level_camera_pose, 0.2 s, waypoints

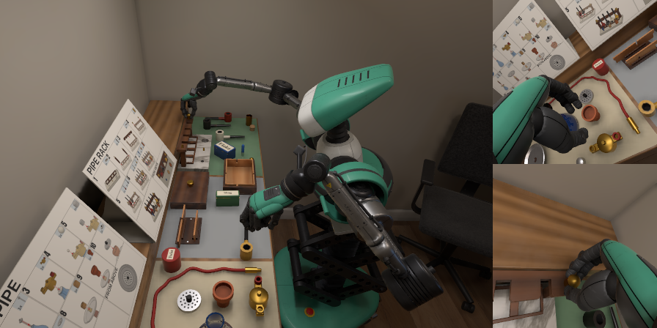R -232 733 1367, -4 100 -2, -88 -2 48, 9, tips 15 34 124, 23 59 125, 6 58 125, -10 43 56, -22 42 51. L 68 604 569, 0 100 0, 100 0 3, 31, tips 15 -24 124, 23 -70 125, 6 -70 125, -10 -41 66, -21 -39 59. Base. Camera 867, 3 59 81, 100 -5 0
R442683592496600498412498548009t500500500i500500500m500500500r500500500l500500500 L517651392500600500600500503031t500500500i500500500m500500500r500500500l500500500 B500500500

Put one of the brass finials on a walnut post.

R442683592496600498412498548011t500499500i500501500m500501500
